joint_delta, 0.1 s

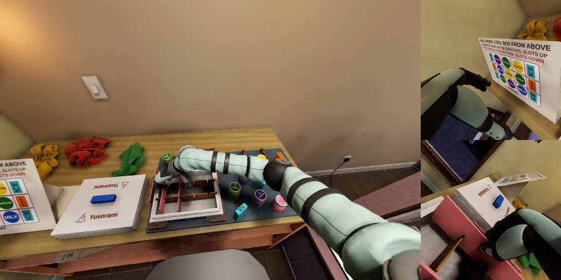R joints 62 14 -67 80 90 -54 -11, 400 150 106, 1 14 -99, -2 99 14, 0, tips 14 35 104, 18 44 105, 5 44 105. L joints 74 126 -79 122 98 -92 122, 302 574 325, 0 0 -100, -26 -97 0, 81, tips 13 10 103, 18 -89 104, 3 -90 105. Torso joints 330. Base. Camera 100 -6 645, 72 -8 -69, -10 -99 1

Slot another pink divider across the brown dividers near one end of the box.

R494497498493496505492500t506534478i498477486m499486492 B500500500
